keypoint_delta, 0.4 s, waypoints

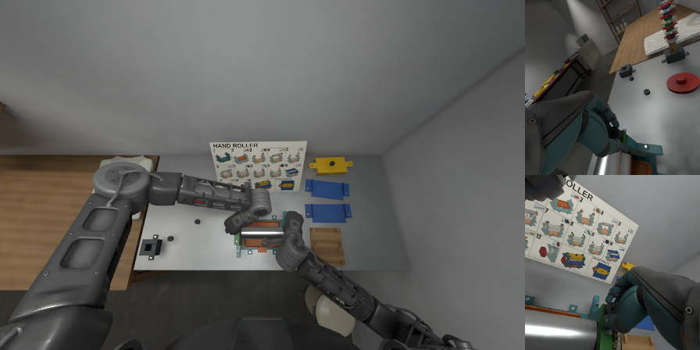R 104 753 77, -1 100 0, 34 0 94, 20, tips 14 28 124, 24 63 126, 5 63 125, -10 43 56. L -105 754 77, 0 100 -1, 84 1 54, 20, tips 14 -28 125, 24 -63 125, 6 -63 125, -10 -43 56. Base. Head 0 69. Camera 1722, 0 93 36, 100 0 0

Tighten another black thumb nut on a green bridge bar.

R498493499540500497461500500t500497500i500505500m500503500r500499503 L500494499470500524531500477t501503500i500496500m500497500r500501502 B500500500
